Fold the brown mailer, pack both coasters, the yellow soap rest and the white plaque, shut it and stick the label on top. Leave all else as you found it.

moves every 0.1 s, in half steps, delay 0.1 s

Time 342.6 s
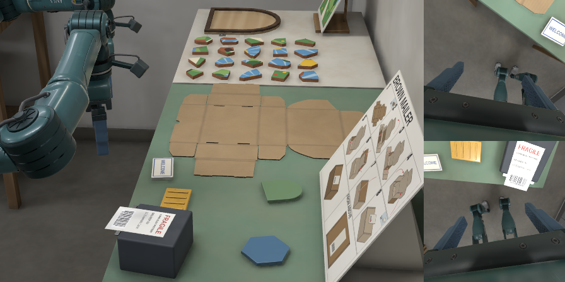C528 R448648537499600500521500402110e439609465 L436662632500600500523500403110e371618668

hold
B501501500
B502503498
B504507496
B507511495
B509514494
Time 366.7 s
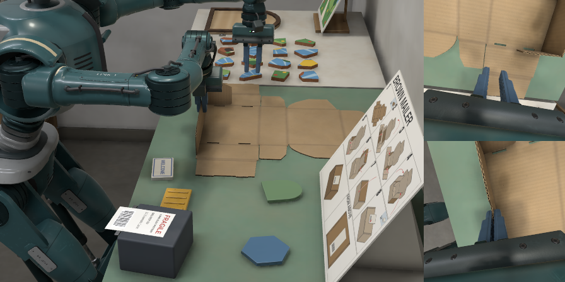C528 R495688651503595531600499491003e480632561 L534680698498600490402500518020e473636742

L557588541517510497500
L526578518
L508558506502502497500
L504536501
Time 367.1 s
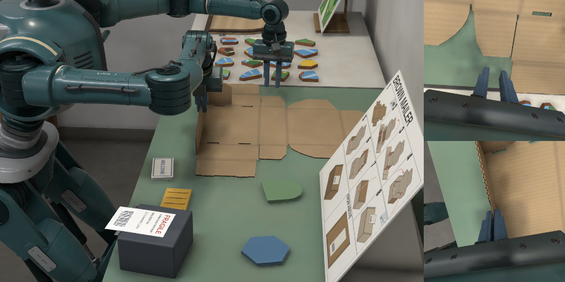C528 R495688651503595531600499491003e480632561 L544697706500600499403500523020e477641737

L503518499
hold
L502508501
hold
L501508498
R501526498 L499504484
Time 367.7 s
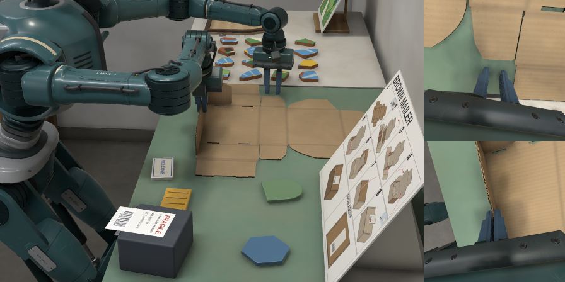C528 R495688651503595531600499491003e480632561 L544699706501600500403501524020e477642737

R503528499 L496500471
L497500469
L499500480499498497500
L500498483496498485500
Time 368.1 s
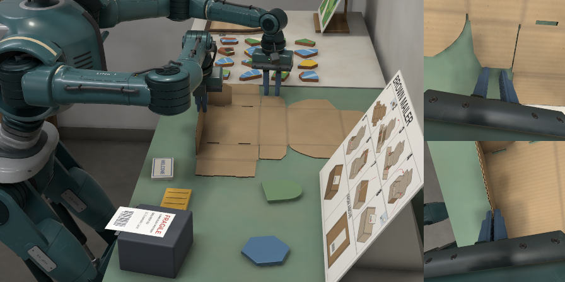C528 R495688651503595531600500491003e480633561 L544699702501600501403501523020e477642737

R500528500 L499494484492494473500
L495496489487472479500
L493500488479454495500e481500521
L495498489456462504500
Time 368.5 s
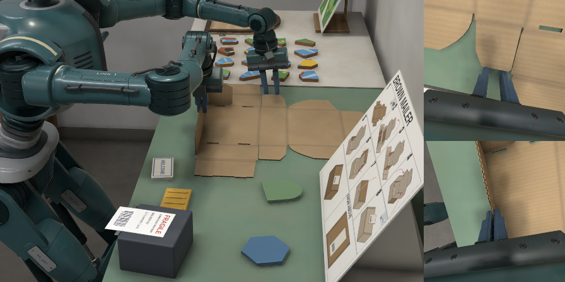C528 R495688651503595531600499491003e480633561 L543698700516599497402516507020e471642743

L497490486433480503500
L496486485425486500500
L498482482427486501500
L499482477439492511500
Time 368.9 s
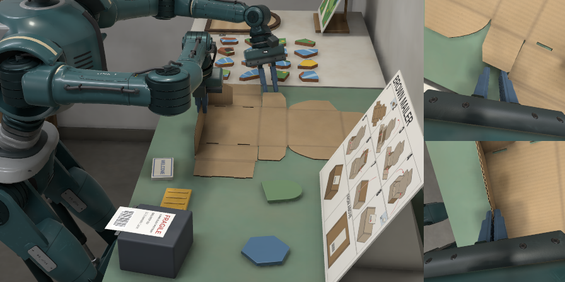C528 R495689651503595531600500490003e480633560 L543696700518591462402514485019e464645750

L499484473455500520493
L500484471475508522500
L499482470493510522485
L495480465508512520500
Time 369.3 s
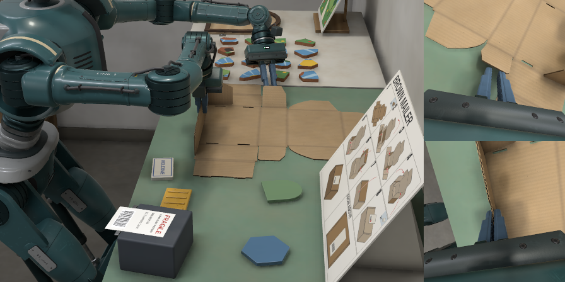C528 R495689651503595531600500490003e480633561 L542692695510575434402496481012e464649749

L495482465518514517500
L500482464523512506500e535472470
L507484466526508498500
L504488462526506494500
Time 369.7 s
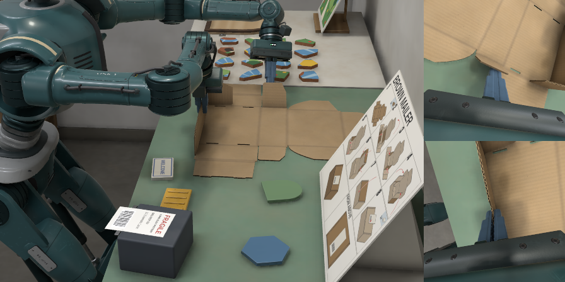C528 R495689651503595531600500490003e480632561 L541687686496583445401488490000e474644740

L501496457526508494500
L498506457526508494500
L499514458528508495500
L498522460528510495500
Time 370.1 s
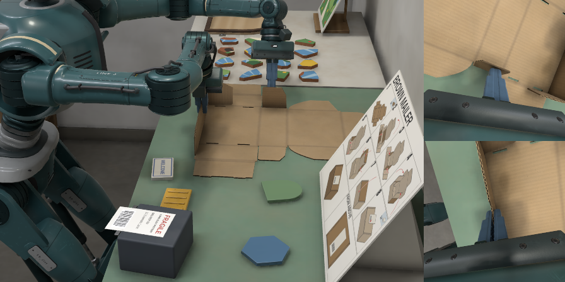C528 R495689651503595531600500490003e480633561 L541686677497593463400495493000e479641734

L500526464527508496500
L500532471524506497500
L500532478522506496500
L500532486518506498500
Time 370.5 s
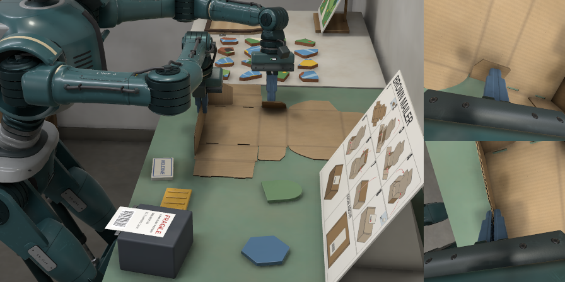C528 R495689651503595531600500490003e480632561 L541692670499598482400499498000e484640726

L501528491514504500500e509496480
L502522497513502499500
L503514499510500500500
L511498502504500501500
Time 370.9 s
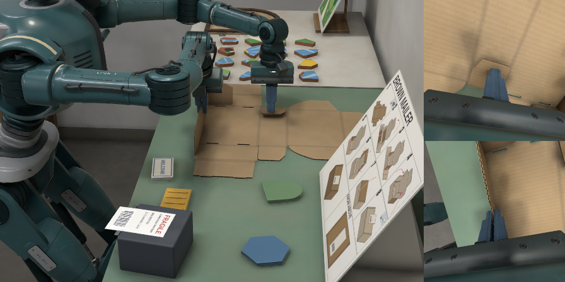C528 R495689651503595531600500490003e480632561 L540696668500600493400500501000e485640723

L524482507503502499500
L552468509503504499500
L573462514506506499500
L569480530507508500500
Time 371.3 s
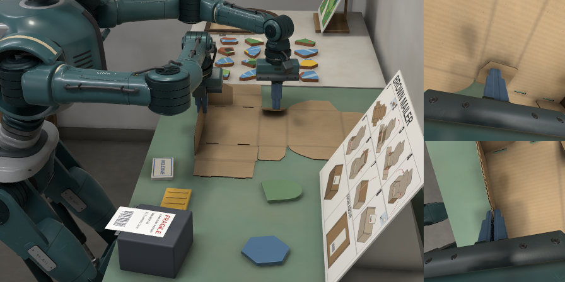C528 R495689651504595531600499490003e480632561 L548691670500600496400500503000e489637714

L554502549506508499500
L528514551
L507514539500502500500
L500508522500502500500
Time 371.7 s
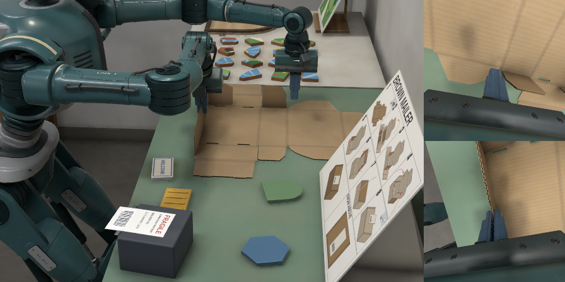C528 R495689651503595531600500490003e480632561 L557691679500600500400500507000e489637712

hold
L502504501
hold
hold
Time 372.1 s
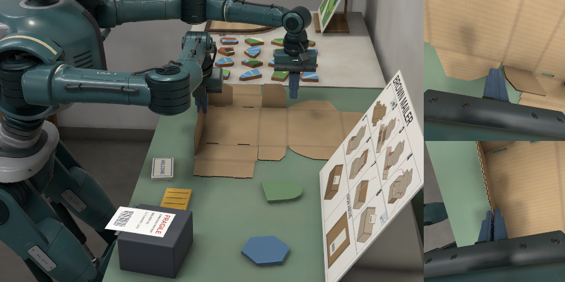C528 R495689651503595531600500490003e480632561 L556691680500600500400500508000e489637713

hold
L504504501
L506504502
hold
L502504501
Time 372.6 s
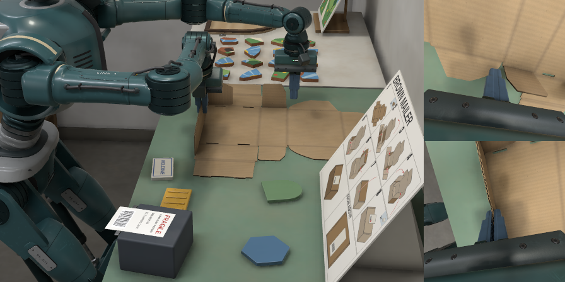C528 R495689651503595531600500490003e480632561 L557691680500600500400500508000e489637713

hold
hold
L495502497
L488500492
L483488496
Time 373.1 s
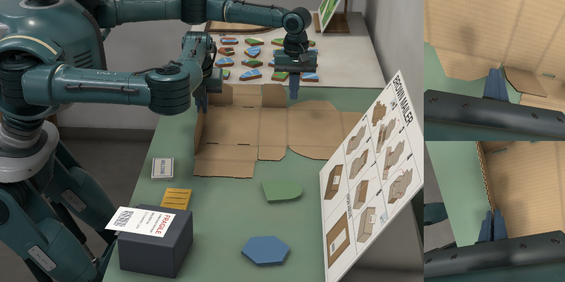C528 R495689651503595531600500490003e480632561 L556692680500600500400500508000e489637713

L480476501
L477472501e491480528
L472472502500500500500
L466474503501500496500
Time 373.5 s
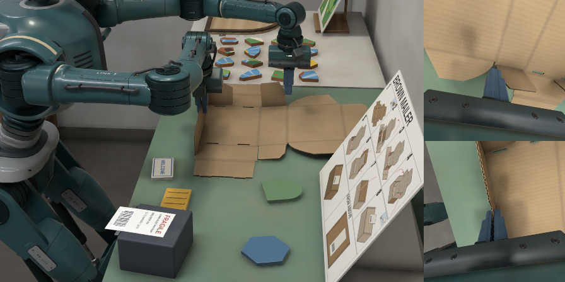C528 R495689651503595531600500490003e480633561 L551686679501600500400501508000e487634720

L462476503498500492500
L456484504499500487500
L453488504499500484500
L453494504499500484500
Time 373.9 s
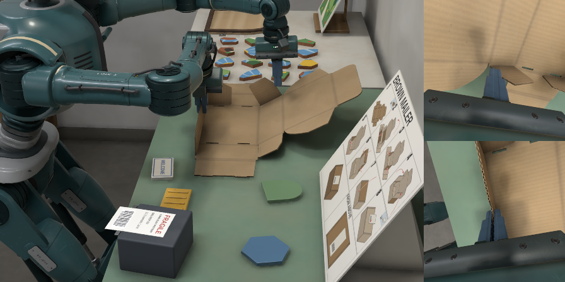C528 R495689651503595531600500491003e480633561 L544681680509600500401509508000e483632729

L456500504497502486500
L461508505498502489500
L466512503498500492516
L469514503499500504500
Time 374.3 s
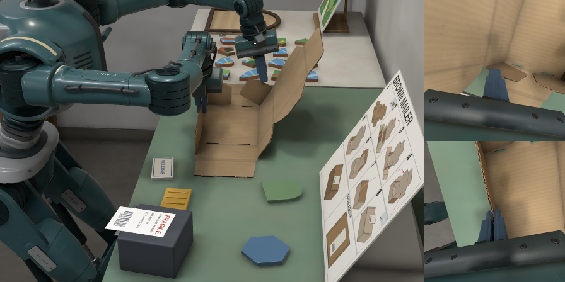C528 R495689651503595531600500491003e480633561 L535679681522597498403522508000e476633739

L471514504501500516532
L471512504501500523500
L468510505502500526529
L468510505501500523500
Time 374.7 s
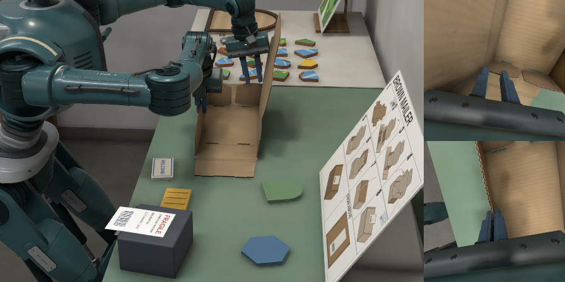C528 R495689651503595531600500491003e480633561 L528680681513599499401513508032e475633741

L468508505501500520525
L468508505501500516500e496496502
L471510504502500508513e494496508
L477512501501500506500
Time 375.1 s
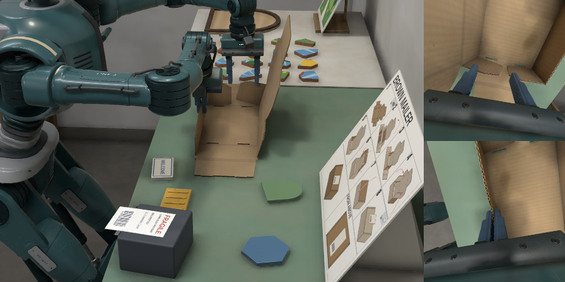C528 R495689651503595531600500491003e480633561 L522681682502600500400502508062e474633741

L486516500
L492520497
L498524496
L501524498
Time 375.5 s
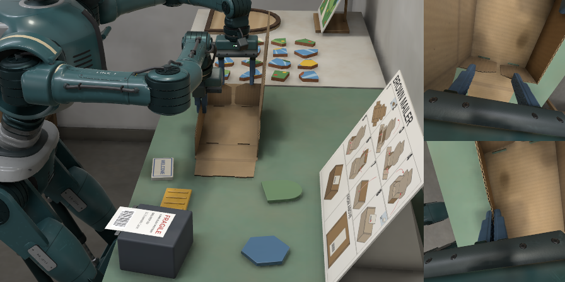C528 R495689651503595531600500491003e480632561 L518682682502600500400502507068e473633742

hold
hold
R503512502499500502517 L501526498
R503500499
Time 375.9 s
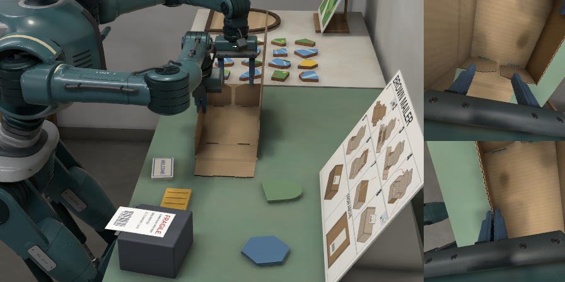C528 R495689651503595531600500491008e480633561 L518682682502600500400502507068e473633742

R501476496498500499500
R498456482
R493442454496500499500
R485436427494500501500
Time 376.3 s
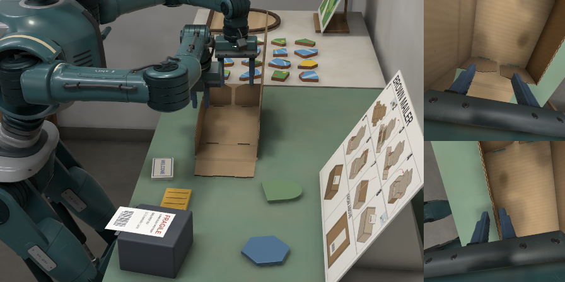C528 R493681646503596529600499491020e479628557 L518682682502600500400502507068e473633742

R476460401496500502500
R470496385496498502480
R472538396
R482564417496500502500e458526427
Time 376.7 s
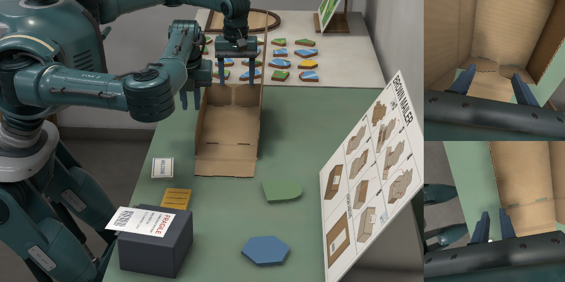C528 R487678624503596527600499492010e470628536 L518682682503600500400503507068e473633742

R508564450
R537546477
R558526493 L502526501
R568510503498500503500
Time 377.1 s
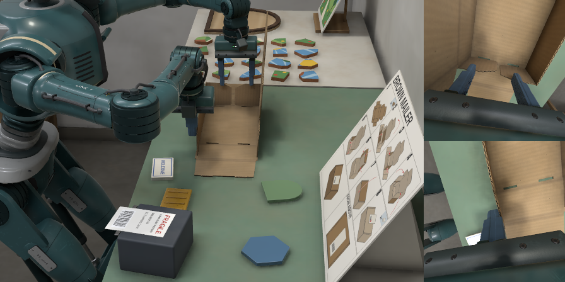C528 R490688617502597526600500492000e467632531 L518682682503600500400503507068e473633742

R568504517499500504500
R562504533501500506500
R552502545
R539502556501500503500 L500526500
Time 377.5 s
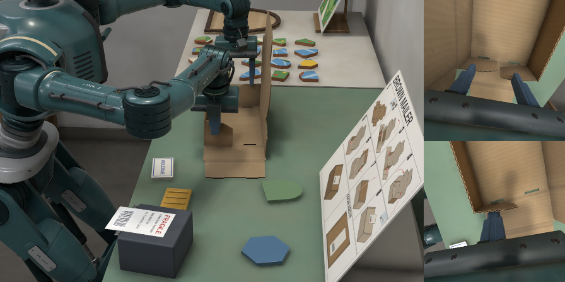C528 R504688621498597526600504492000e471634538 L518682682503600500400503507068e473633742

R520502567499500504500e528498562
R501502569501502506500e524494560
R480502564501502506500
R466502557501500506500
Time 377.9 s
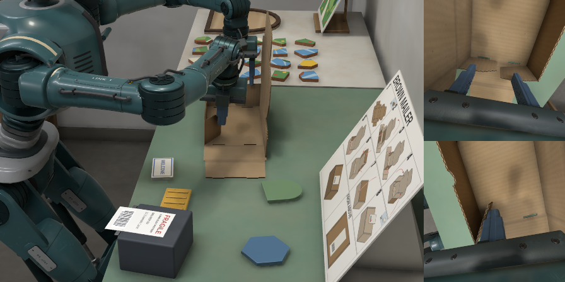C528 R506688635495597526599507491000e477633552 L518682682503600500400503507068e473633742

R460502541
R463504526502500504500
R477504513
hold
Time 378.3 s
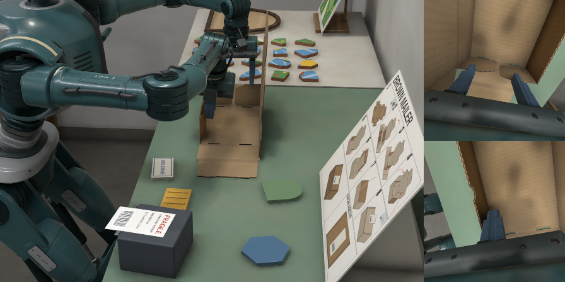C528 R499688643493596527599509491000e479634557 L518682681502600500400502508068e473633742

hold
hold
R502482497500498500500
R508460488501500496500
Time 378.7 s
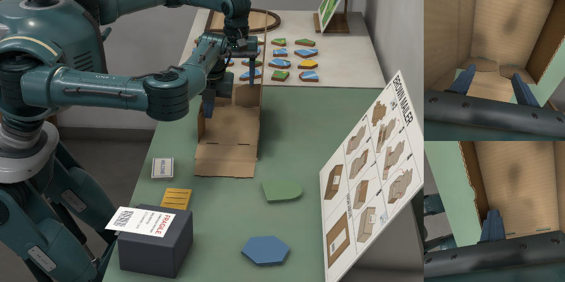C528 R499687643494596527599509491000e479633557 L518682682502600500400502508068e473633742

R524442461507500490500
R546438432513500485500e473476423
R556462407516500487500e461492405
R561492394518500488500
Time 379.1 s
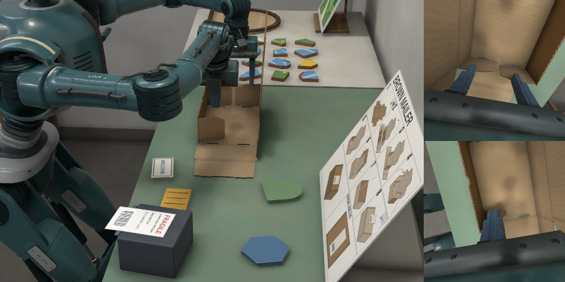C528 R506675629503594535600500491000e474629543 L518682681502600499400502508068e473633742

R568510389518498488500
R577516398516498487500
R597528426513500485500
R611540455510500482500
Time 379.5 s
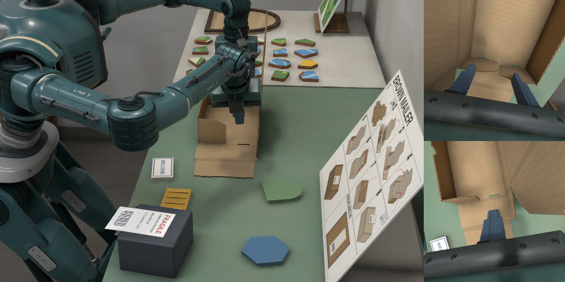C528 R523679608512588546599490492000e465637529 L518682681502600500400502508068e473633742

R602554497507500486500e524532536
R576562528503500488500e529528546
R521546534499500484500e509518516
R467522523495502479500e482500473
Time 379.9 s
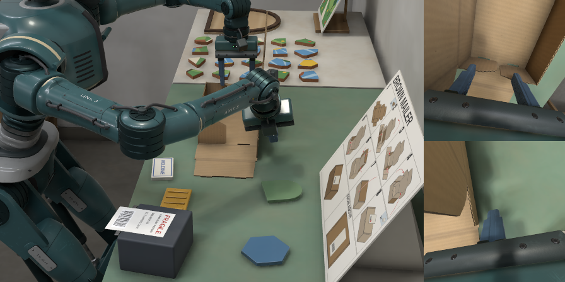C528 R537689609521585549598480492000e468643535 L518682681502600499400502508068e473633742

R442506518492502480500
R439504526490502483500
R444504536490504486500
R445506552490502490500
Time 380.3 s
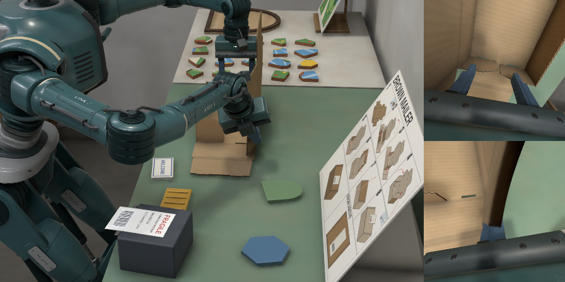C528 R526690612533584544594467491000e464641529 L518682681502600500400502508067e473633742

R460504565488502492500
R474504570488504492500
R490504571487504491500
R504502573485506487500
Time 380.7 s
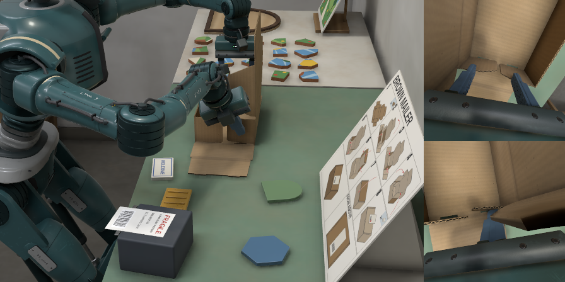C528 R519690626541584535591459492000e470640537 L518682681502600500400502508067e473633742

R520502570485506483500
R536502564486506481500e536486583
R544504549487506484500e528488575
R541498533489506488500 Le500506500
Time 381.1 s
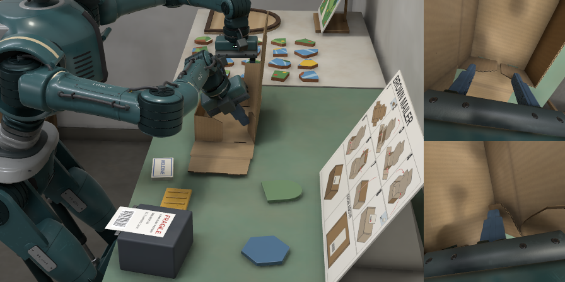C528 R524690637552582526585448493000e476639550 L518682682502600500400502508068e473633742

R517486514493504500500
R490464500498502511540
R465440481499504523500
R452428457497506537500
